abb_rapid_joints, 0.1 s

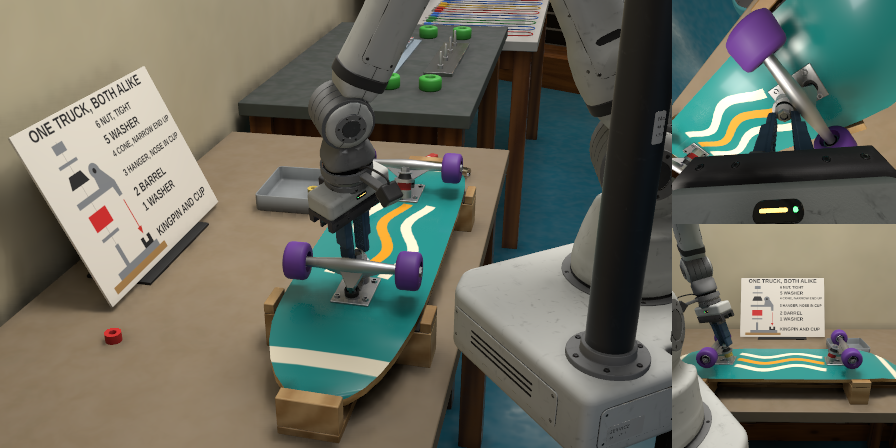R joints -58 20 134 -29 31 -115, 302 278 956, 20 -16 -97, -29 93 -21, 18. Torso joints 553. Base. Camera -651 718 1489, 83 -36 -43, -41 -91 -3
MoveAbsJ [-57.8,19.8,133.7,-29.3,31.5,-114.7], vmax, fine, tool0;
g_MoveTo 18.1;
Set_torso [553.0];
Set_base [0.0,0.0,0.0];

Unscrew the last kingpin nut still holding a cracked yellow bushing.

MoveAbsJ [-57.7,18.8,133.4,-28.2,32.6,-95.9], vmax, fine, tool0;
Set_base [-0.1,0.0,0.0];
